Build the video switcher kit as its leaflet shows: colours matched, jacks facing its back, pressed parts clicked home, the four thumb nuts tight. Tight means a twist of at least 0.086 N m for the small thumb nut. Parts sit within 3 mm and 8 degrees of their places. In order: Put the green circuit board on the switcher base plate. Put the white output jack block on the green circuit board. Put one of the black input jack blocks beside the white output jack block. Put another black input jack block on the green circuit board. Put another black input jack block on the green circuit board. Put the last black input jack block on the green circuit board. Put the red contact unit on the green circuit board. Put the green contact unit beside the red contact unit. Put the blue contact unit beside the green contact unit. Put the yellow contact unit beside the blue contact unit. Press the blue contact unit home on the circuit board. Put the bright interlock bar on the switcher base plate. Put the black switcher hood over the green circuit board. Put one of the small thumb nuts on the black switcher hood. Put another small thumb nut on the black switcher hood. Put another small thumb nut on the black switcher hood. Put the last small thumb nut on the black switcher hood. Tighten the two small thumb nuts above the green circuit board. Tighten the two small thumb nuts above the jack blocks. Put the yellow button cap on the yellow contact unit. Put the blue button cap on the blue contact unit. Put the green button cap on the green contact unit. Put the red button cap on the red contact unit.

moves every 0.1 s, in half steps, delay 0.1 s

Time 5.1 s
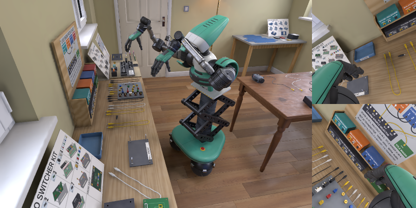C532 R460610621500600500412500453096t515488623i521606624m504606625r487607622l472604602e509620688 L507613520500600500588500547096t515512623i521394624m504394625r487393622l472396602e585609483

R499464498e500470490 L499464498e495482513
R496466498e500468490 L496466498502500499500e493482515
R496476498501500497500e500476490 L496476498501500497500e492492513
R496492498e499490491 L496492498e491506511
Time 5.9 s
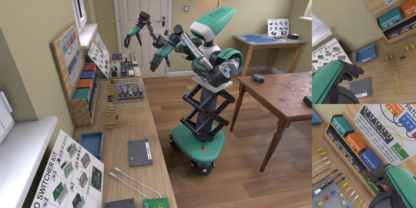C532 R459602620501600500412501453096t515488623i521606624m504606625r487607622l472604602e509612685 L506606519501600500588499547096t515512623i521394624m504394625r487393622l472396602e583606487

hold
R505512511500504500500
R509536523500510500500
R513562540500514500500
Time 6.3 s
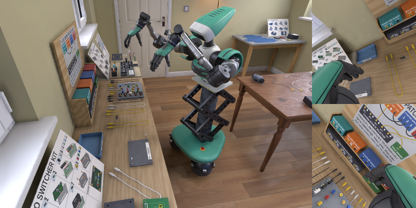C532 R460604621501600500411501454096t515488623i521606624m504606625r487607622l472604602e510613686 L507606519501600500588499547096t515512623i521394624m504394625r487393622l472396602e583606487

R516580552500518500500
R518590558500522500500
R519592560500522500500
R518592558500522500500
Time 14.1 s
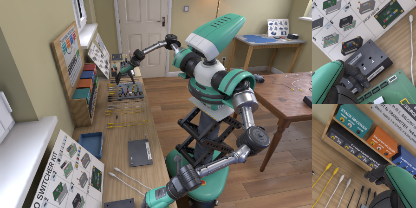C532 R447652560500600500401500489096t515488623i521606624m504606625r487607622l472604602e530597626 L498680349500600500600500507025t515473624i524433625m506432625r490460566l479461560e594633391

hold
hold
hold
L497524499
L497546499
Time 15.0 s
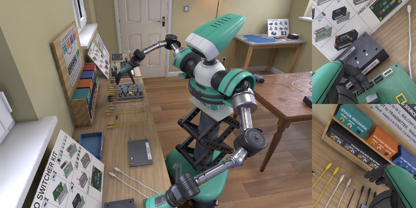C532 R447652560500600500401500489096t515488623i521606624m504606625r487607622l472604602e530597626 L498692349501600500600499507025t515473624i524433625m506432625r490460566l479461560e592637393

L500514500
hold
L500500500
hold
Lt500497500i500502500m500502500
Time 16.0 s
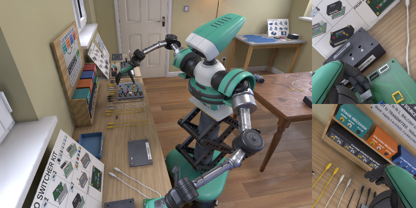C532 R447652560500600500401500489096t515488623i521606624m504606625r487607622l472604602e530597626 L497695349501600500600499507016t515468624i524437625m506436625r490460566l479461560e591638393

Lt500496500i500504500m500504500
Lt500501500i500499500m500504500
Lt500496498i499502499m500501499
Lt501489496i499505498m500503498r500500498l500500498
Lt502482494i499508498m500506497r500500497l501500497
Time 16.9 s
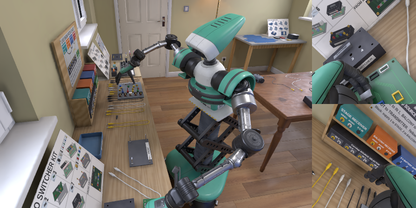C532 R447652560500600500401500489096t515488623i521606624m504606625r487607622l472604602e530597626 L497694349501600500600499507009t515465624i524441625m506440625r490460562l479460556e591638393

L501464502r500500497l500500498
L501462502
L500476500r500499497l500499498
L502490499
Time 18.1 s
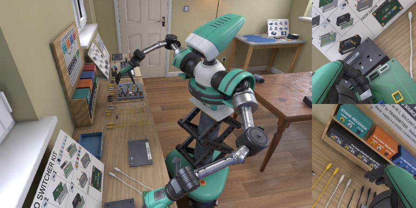C532 R447652560500600500401500489096t515488623i521606624m504606625r487607622l472604602e530597626 L497681351501600499600500507009t515464624i524441625m506440625r490458556l478458551e593633391

L475490605500496500500
L476496609500496500500
L474500610500496500500e504502499
L474502610e494502502
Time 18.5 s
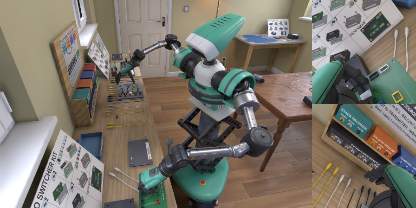C532 R447652560500600500401500489096t515488623i521606624m504606625r487607622l472604602e530597626 L492679373501600499600500509009t515464624i524441625m506440625r490458556l478458551e598634391

L474500610503496501500
L474500610
L474502610502496499500
L474500610
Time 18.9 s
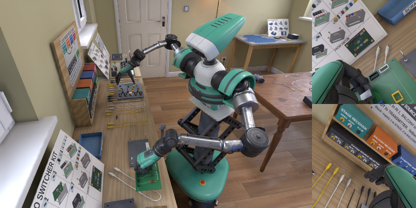C532 R447652560500600500401500489096t515488623i521606624m504606625r487607622l472604602e530597626 L486679396500600500599500512009t515464624i524441625m506440625r490458556l478458551e595635391

L472500611500498500500
L474500610500496500500e450514515
L476500606
L476498599500498500500
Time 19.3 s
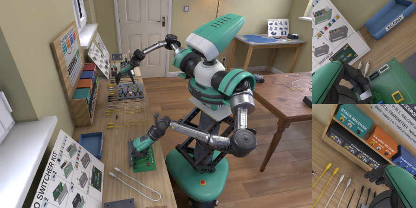C532 R447652560500600500401500489096t515488623i521606624m504606625r487607622l472604602e530597626 L480680422501600499599499515009t515464624i524441625m506440625r490458556l478458551e583640395

L480498580500498500500
L487500558
L494500531500498500500
hold
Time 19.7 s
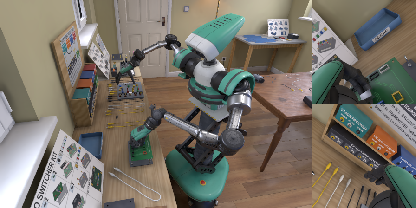C532 R447652560500600500401500489096t515488623i521606624m504606625r487607622l472604602e530597626 L477680435501600499599499516009t515464624i524441625m506440625r490458556l478458551e576642399

hold
hold
L496502512
L491504526
L490508528499500498500t502485495m499508497r500499500
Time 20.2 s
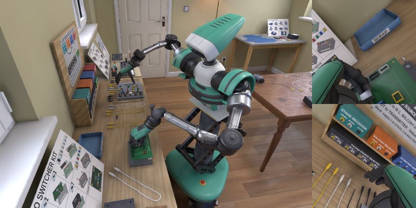C532 R447652560500600500401500489096t515488623i521606624m504606625r487607622l472604602e530597626 L476680437501600499599499516009t515464624i524441625m506440625r490458556l478458551e574643401

L492508520
L495506511
hold
hold
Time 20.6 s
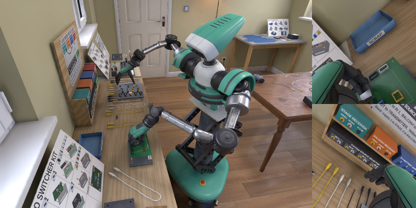C532 R447652560500600500401500489096t515488623i521606624m504606625r487607622l472604602e530597626 L475682440501600499599499517009t516465624i524441625m506441625r490457556l478458551e572644402

L501498502
hold
hold
L500504500500502500500
L498508501500506500500
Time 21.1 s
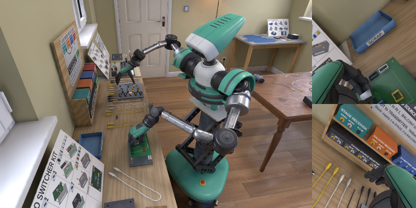C532 R447652560500600500401500489096t515488623i521606624m504606625r487607622l472604602e530597626 L475682440501600499599499516009t516465624i524441625m506441625r490457556l478458551e572644402

L500512500
L500514500
L500510500
hold
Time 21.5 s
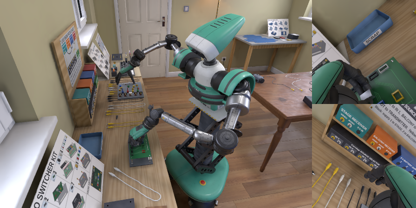C532 R447652560500600500401500489096t515488623i521606624m504606625r487607622l472604602e530597626 L475685440502600499599499514009t516465624i524441625m506441625r490457556l478458551e572645402

hold
L500514500
L500530500
L500540500
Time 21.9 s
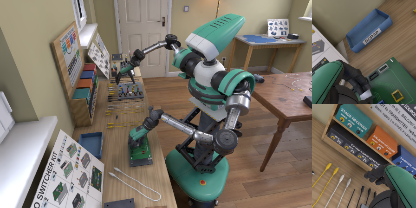C532 R447652560500600500401500489096t515488623i521606624m504606625r487607622l472604602e530597626 L474688440501600499599499514009t516465624i524441625m506441625r490457556l478458551e573646403

L500536500e504506502
L502528499
L502518499
L500510500
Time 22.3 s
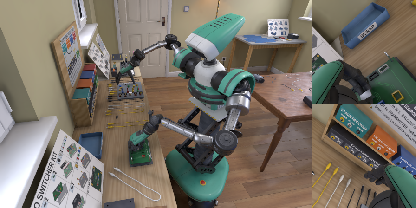C532 R447652560500600500401500489096t515488623i521606624m504606625r487607622l472604602e530597626 L475694440501600499599499514009t516465624i524441625m506441625r490457556l478458551e573647403

hold
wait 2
Ri499500500m500493500r500499500
Ri497500500m500467494r500480501l501492504
Ri495500500m501444473r501448487l503463506
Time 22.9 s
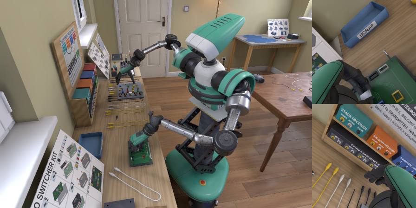C532 R447652560500600500401500489096t515488623i521606624m504602625r487606622l472604602e530597626 L474695440501600499599499514009t516465624i524441625m506441625r490457556l478458551e573648403

Ri495500500m502449457r502437457l507439486
Rm501472460r502458447l506446460
Rr502486460l505473456
Rm501497492r501499487l501496474
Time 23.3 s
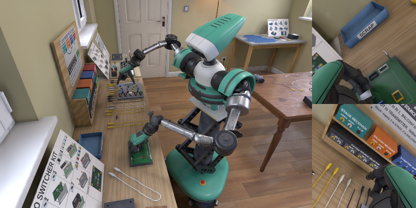C532 R447652560500600500401500489072t515488623i515605624m506544580r490540571l479538572e530597626 L474695440501600499599499514009t516465624i524441625m506441625r490457556l478458551e573648403

Rm501499495r500500498l500500491
Rr500500498
Rt500501500i500496501r500500497l500500496 Lt501486496i499507498m500506497
Rt500506502i500488502r500500497 Lt500494498i499503499m500503498
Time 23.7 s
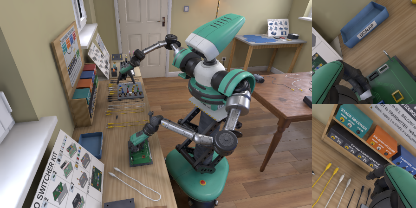C532 R447652560500600500401500489071t515488623i515604624m507543575r490540568l479538562e530597626 L474695440501600499599499514009t516465624i524441625m506441625r490457556l478458551e573648403

Rt500512501i500483501 Lt500501500i500499500m500499500
Rt500515501i500486501 Li500499500
Ri500489500 Lt500501500i500498500m500498500
Rt500510500i500488500 Lt500502500i500498500m500498500
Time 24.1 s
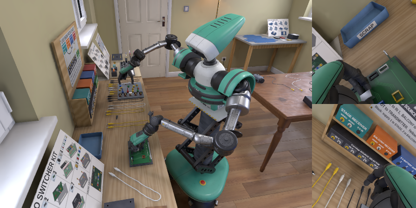C532 R447652560500600500401500489047t515503625i515586626m507543575r490540566l479539560e530597626 L474695440501600499599499514013t515467624i524439625m506439625r490457556l478458551e573648403

Rt500512500i500489500 Lt500504500i500496500m500496500
Rt500512500i500488500 Li500498500
Rt500510500i500495500 Lt500503500i500498500m500497500r500502503l500501503
Rt500509500i500494500 Lt500502500i500499500r500503504
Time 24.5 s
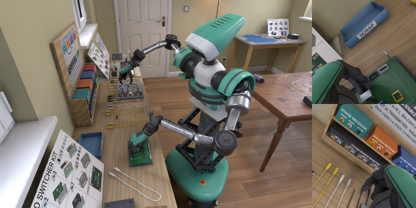C532 R447652560500600500401500489029t515515625i515574626m507543575r490540566l479539560e530597626 L474695440501600499599499514020t515470624i524436625m506436625r490457556l478458551e573648403

Rt500509500i500496500 Lr500502507l501502506
Rt500503499i500491499m500500499l500500499 Li500499500l500501503
Ri500498500m500501500 Lr500500504
Rt500501500i500498500 Lm501500500r500500502l500500502
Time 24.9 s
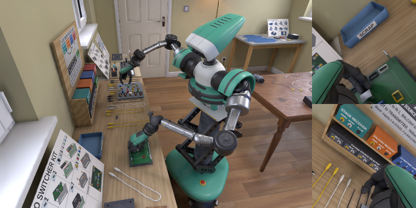C532 R447652560500600500401500489017t515522624i515566625m507543574r490540566l478539559e530597626 L474695440501600499599499514022t515472624i524435625m506435625r490459563l478460556e573648403

Rt500511498i501492498m500500498r500500498l501501499 Lr500500502
Rt500502501i500502500m499500500r500501500l501500500 Lr500500502
Rt500500501r500500501 Ll500500502
R501502504500494500500i499506501m500500501r500500501l500500501 L501482502
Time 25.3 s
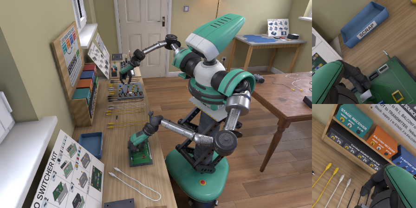C532 R447652560500600500401500489014t515526624i516567625m506544574r490540566l479539559e530597626 L474695440501600499599499514022t515472624i524435625m507435625r490460566l478461558e573648403

R501508512500484500500t500499500 L503458501l501500501
R502514520500474500500 L505434494
R503518525500468500500 L510420486
R503518525500464500500 L525426466500492500500
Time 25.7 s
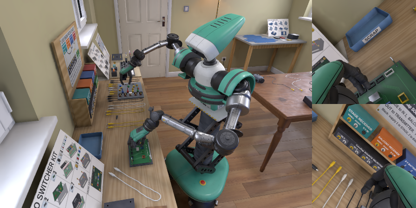C532 R447655564500600500404500472016t515525624i515568625m506544574r490540566l479539560e534595626 L475683439501600499599499514022t515472624i524435625m507435625r490460566l479461559e573644401

R504520527500464500500 L541442440500482500500
R502520528500462500500 L556460422500478500500e560472463
R502520528500462500500 L561470416500478500500e570470464
R502520528501462502500 L562474414500478500500
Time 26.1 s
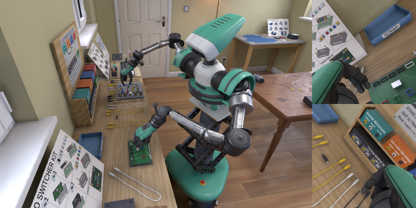C532 R448659569500600500415500447016t515525624i515568625m507544574r490540566l479539560e538596627 L486673424500600498596500528022t515472624i524435625m507435625r490460566l479461559e585638394

R502522528501462502500 L562474414502478499500
R502522528500462500500 L566474416502478499500
R502522528500462500500 L568474419502478499500
R502522528500460500500 L573474423499478498500
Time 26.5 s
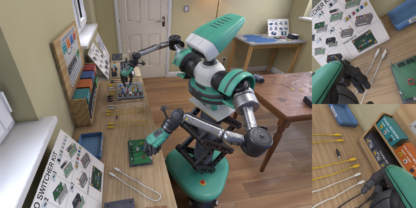C532 R448664575500600500433500426016t515525624i515568625m507544574r490540566l479539560e538600628 L500667407500600500590500543022t515472624i524435625m507435625r490460566l479461559e602632390

R502522528500460500500 L576474428499478498500
R502520528500462500500 L580472433500476500500
R502520528502462499500 L582474436500476500500
R502522528503462501500 L587474440502478499500
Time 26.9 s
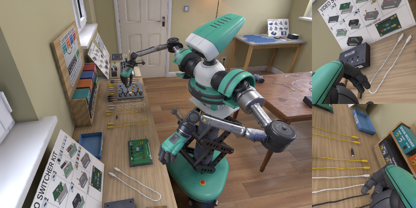C532 R449668580500600499453499412016t515525624i515568625m507544574r490540566l479539560e536604628 L514662394500600499583500556022t515472624i524435625m507435625r490460566l479461559e616626389

R502522528500462500500 L589474443502478499500
R502522528500462500500 L592474446500478500500
R502522528502460499500 L592474451500478500500
R502522528503462501500 L591474452500478500500e577440549
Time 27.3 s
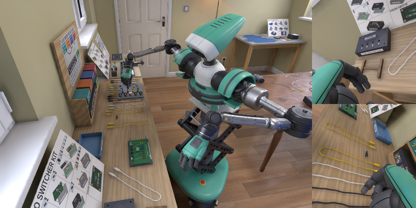C532 R449673587500600500483500401016t515525624i515568625m507544574r490540566l479539560e529608627 L536656380500600500571500570022t515472624i524435625m507435625r490460566l479461559e639608397

R501522526500462500500 L586476452502480499500e570450552
R502524523500462500500 L573480462502484499500
R502528520502464499500 L556486471502488499500
R500534517502476499500 L530490484500492500500
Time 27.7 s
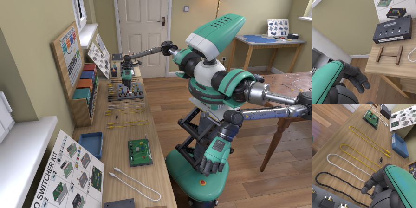C532 R450678592500600500511500401016t515525624i515568625m507544574r490540566l479539560e523610625 L551652372500600500562500579022t515472624i524435625m507435625r490460566l479461559e651599407

R501542512 L512496492
R502534506
hold
R500502500
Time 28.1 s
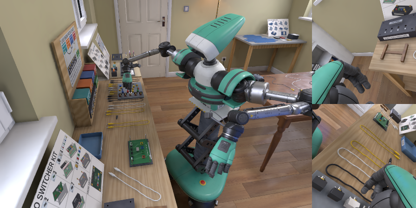C532 R450684594500600500515500401016t515525624i515568625m507544574r490540566l479539560e520611624 L553651371500600500561500580022t515472624i524435625m507435625r490460566l479461559e652598408

hold
hold
R500510500
R501524502501498502500
R501530502
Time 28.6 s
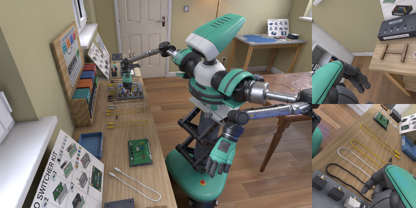C532 R450685594500600500515500401016t515525624i515568625m507544574r490540566l479539560e520611624 L553651371500600500561500580022t515472624i524435625m507435625r490460566l479461559e652598408

R500528500
R500524500
R500520500
R502512499
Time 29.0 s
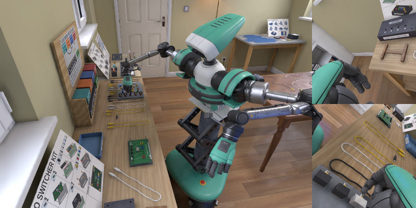C532 R450691594500600500516500401016t515525624i515568625m507544574r490540566l479539560e518612623 L553651371500600500561500580022t515472624i524435625m507435625r490460566l479461559e652598408

hold
R500500500
hold
Rt500502500i500499500
Rt500506500i500495500
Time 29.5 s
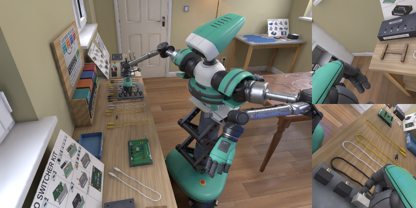C532 R450693594500600500516501401016t515525624i515568625m507544574r490540566l479539560e518612623 L553651371500600500561500580022t515472624i524435625m507435625r490460566l479461559e652598408

hold
Rt500505500i500495500
Rt500504500i501495500
Rt500503499i500496499
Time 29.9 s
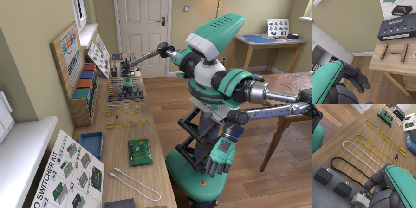C532 R450693594500600500516501401008t515530625i515564626m507543574r490540566l479539560e518612623 L553651371500600500561500580022t515472624i524435625m507435625r490460566l479461559e652598408

Rt500508497i501491497m500500498r500500498l500500498
Rt501513495i502487495m500500497r500500497
Rt501514496i502487496m500500497r500500497l501500497
R500490500i502487496m500500497r500500497
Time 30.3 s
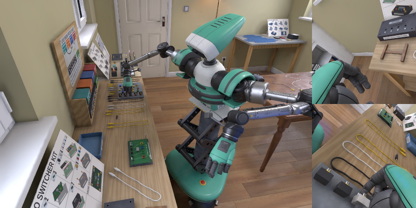C532 R450693594500600500516500401007t515531624i515562625m507544571r490540564l479539558e518612623 L553651371500600500561500580022t515472624i524435625m507435625r490460566l479461559e652598408

R500476500m500500497r500500497l501501497
R501466502m500500497r500500497
R501464502m500500497r500500497l500500498
R500472500m500500497r500500497l500500498
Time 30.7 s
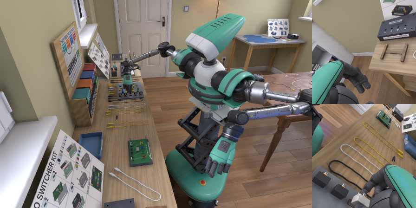C532 R450688594499600500516501401007t515531624i515562625m507544568r490540560l479540555e519611624 L553651371500600500561500580022t515472624i524435625m507435625r490460566l479461559e652598408

hold
Rm500500497r500501498l500501498
hold
hold
Rm500501498r499501499l500501499
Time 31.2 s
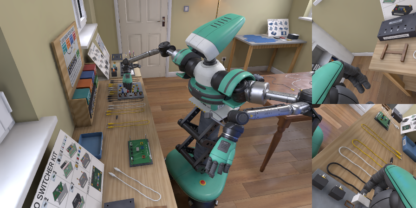C532 R450685594500600500516501401007t515531624i515562625m507544564r490541557l479541552e520611624 L553651371500600500561500580022t515472624i524435625m507435625r490460566l479461559e652598408

R502492499
R501470497 L500500500
R502450489500504500500r500501499
R504448461500512500500
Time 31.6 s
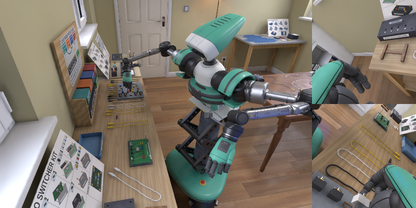C532 R450680593500600500515500401007t515531624i515562625m507545563r490542557l478542551e522610625 L553651371500600500561500580022t515472624i524435625m507435625r490460566l479461559e652598408

R507458432500522500500e523498508
R510478408498530501500
R512492397498534501500
R513498392497534499500
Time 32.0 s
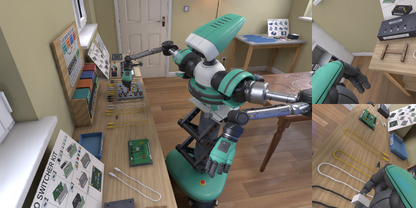C532 R451675578499600501498501400007t515531624i515562625m507545563r490542556l478542551e525609626 L553652371500600500561500580022t515472624i524435625m507435625r490460566l479461559e652598408

R511498390497534499500
R511500390498534501500
R511500390498536501500
R511500390498536501500
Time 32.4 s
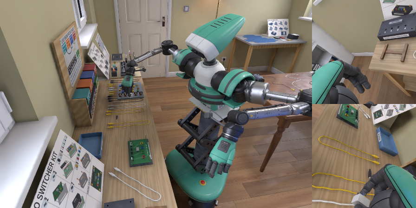C532 R454675555500600501473501404007t515531624i515562625m507545563r490542556l478542551e524608626 L553651371500600500561500580022t515472624i524435625m507435625r490460566l479461559e652598408

R511498390498534501500
R511498390498534501500
R511500390498534501500
R513502392500534500500
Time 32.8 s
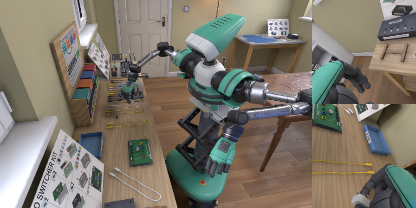C532 R456675529500600501447500415007t515531624i515562625m507545563r490542556l478542551e512612620 L553651371500600500561500580022t515472624i524435625m507435625r490460566l479461559e652598408

R511500390498536501500
R510498391498536501500e419540432
R510498391498536501500
R510498391501536502500
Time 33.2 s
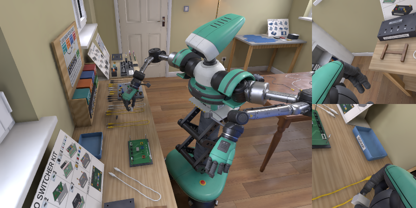C532 R458674506500600500427500431007t515531624i515562625m507545563r490542556l478542551e495620606 L553651371500600500561500580022t515472624i524435625m507435625r490460566l479461559e652598408

R513502392501536502500
R511500390500536500500
R511500390500534500500e446530369
R513500392501534502500e459522363
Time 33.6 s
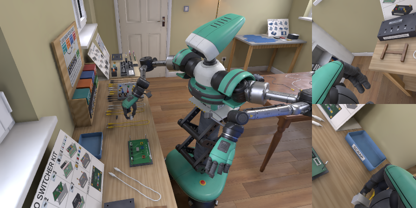C532 R460674486500600501414500449007t515531624i515562625m507545563r490542556l478542551e484627588 L553651371500600500561500580022t515472624i524435625m507435625r490460566l479461559e652598408

R511500393499534503500e474518360
R511500393498534501500
R510506398500534500500
R510522416500528500500
